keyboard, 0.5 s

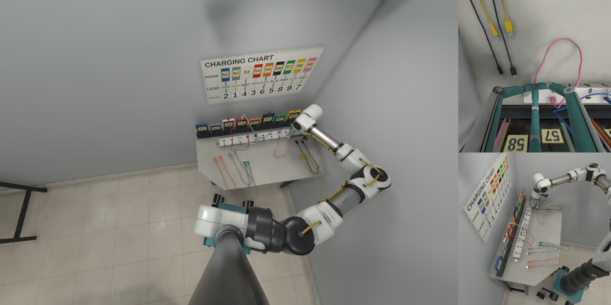R 396 1002 501, -2 100 9, -93 -5 36, 1, tips 0 -6 200, 8 3 200, -4 4 201. Base. Camera 1080, 0 93 36, 100 0 0

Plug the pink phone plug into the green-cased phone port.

> a1 r2 w8 i16 j3 x1
